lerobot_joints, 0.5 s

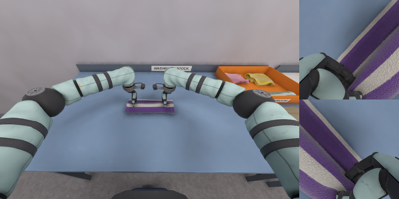R joints 89 38 -72 73 108 -97 85, 583 -89 839, -49 1 -87, 87 -2 -49, 13, tips 12 24 105, 18 51 105, 3 51 106. L joints 90 39 -74 72 109 -94 80, 588 94 840, -49 1 -87, -87 2 49, 13, tips 13 -25 104, 17 -50 106, 3 -50 106. Torso joints 179. Base. Head 0 34. Camera 192 0 1296, 69 0 -72, 0 -100 0
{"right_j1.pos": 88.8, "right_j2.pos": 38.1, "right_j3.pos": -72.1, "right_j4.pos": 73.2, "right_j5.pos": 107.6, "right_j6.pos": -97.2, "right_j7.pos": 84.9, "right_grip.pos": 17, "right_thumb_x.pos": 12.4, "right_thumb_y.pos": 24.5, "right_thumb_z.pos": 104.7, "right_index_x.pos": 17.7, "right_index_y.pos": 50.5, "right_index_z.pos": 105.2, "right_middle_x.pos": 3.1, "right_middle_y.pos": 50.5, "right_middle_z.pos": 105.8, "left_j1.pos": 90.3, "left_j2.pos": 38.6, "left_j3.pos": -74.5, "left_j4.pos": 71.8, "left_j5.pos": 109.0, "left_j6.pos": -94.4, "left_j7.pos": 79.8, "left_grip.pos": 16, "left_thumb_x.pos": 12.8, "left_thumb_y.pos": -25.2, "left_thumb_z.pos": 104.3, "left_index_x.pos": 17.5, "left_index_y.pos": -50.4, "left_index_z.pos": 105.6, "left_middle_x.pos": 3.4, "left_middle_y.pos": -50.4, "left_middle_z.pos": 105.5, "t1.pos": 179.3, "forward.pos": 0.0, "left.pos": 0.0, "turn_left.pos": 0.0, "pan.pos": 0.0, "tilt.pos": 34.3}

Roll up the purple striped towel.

{"right_j1.pos": 88.7, "right_j2.pos": 34.4, "right_j3.pos": -71.6, "right_j4.pos": 64.3, "right_j5.pos": 109.9, "right_j6.pos": -98.2, "right_j7.pos": 79.6, "right_grip.pos": 0, "right_thumb_x.pos": 12.6, "right_thumb_y.pos": 27.1, "right_thumb_z.pos": 104.0, "right_index_x.pos": 17.6, "right_index_y.pos": 49.1, "right_index_z.pos": 104.8, "right_middle_x.pos": 3.1, "right_middle_y.pos": 49.5, "right_middle_z.pos": 105.5, "left_j1.pos": 90.1, "left_j2.pos": 34.4, "left_j3.pos": -73.9, "left_j4.pos": 62.4, "left_j5.pos": 111.4, "left_j6.pos": -95.8, "left_j7.pos": 74.6, "left_grip.pos": 14, "left_thumb_x.pos": 12.7, "left_thumb_y.pos": -26.8, "left_thumb_z.pos": 103.9, "left_index_x.pos": 17.5, "left_index_y.pos": -50.3, "left_index_z.pos": 105.6, "left_middle_x.pos": 3.4, "left_middle_y.pos": -49.9, "left_middle_z.pos": 105.4, "t1.pos": 179.3, "forward.pos": 0.0, "left.pos": 0.0, "turn_left.pos": 0.0, "pan.pos": 0.0, "tilt.pos": 34.2}
